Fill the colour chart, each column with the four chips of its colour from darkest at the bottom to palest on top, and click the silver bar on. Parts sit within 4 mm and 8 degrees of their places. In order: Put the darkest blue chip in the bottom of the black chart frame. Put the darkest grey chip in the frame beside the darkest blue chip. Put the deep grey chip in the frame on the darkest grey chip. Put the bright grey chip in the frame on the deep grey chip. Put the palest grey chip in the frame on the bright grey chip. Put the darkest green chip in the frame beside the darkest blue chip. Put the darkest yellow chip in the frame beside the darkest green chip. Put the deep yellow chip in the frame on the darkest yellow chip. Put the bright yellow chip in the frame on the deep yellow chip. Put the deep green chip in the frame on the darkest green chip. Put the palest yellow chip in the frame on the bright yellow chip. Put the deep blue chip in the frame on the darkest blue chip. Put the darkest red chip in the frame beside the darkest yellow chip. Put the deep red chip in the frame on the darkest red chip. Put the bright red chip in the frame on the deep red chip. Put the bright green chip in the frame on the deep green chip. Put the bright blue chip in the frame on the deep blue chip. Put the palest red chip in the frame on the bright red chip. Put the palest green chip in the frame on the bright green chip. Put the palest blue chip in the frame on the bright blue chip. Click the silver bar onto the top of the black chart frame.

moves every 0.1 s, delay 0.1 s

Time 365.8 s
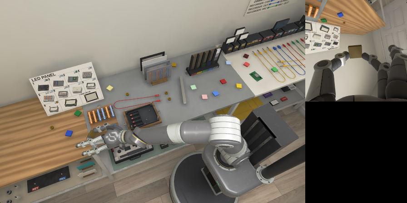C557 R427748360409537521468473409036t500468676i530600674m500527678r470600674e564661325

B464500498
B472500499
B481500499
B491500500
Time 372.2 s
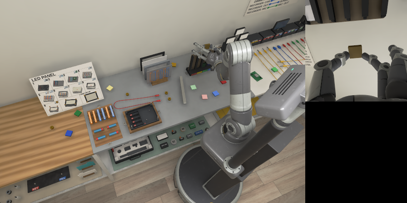C557 R599760533476507597403491476036t500468676i530600674m500527678r470600674e597666423

R498528502510492496500e508535547
R496521507508494497500
R497514508505496498500
R498508507503497499500
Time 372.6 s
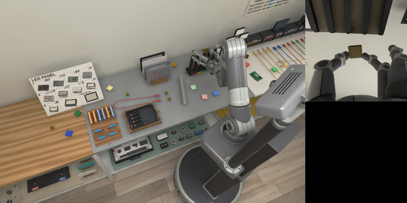C557 R597771534466496594406499466036t500468676i530600674m500527678r470600674e601679442

R499503504
hold
hold
hold
hold
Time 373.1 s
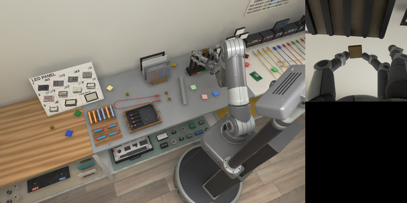C557 R597772535464495593407500464036t500468676i530600674m500527678r470600674e601683446

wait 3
R498504504
R497508508501499500500
R496510510
R497510509500499500500
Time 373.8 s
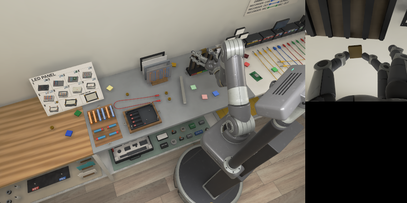C557 R596774537463494593407500463036t500468676i530600674m500527678r470600674e601685447

R498508505
R499506501
R499503500
R498501499499500502500
